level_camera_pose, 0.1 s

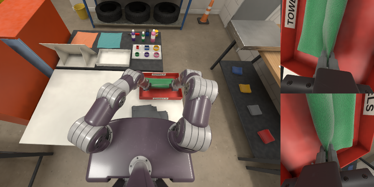R 305 916 535, 10 91 40, -1 -41 91, 9. L 69 913 537, 21 90 39, 3 40 -92, 8. Base. Head 0 63. Camera 966, 0 89 45, 100 0 0
R576729384510591540499459591009 L517728384521590539503540408008 B500500500 E500500

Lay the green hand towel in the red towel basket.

R577729383510591540499460592004 L517729384521590538503539408005
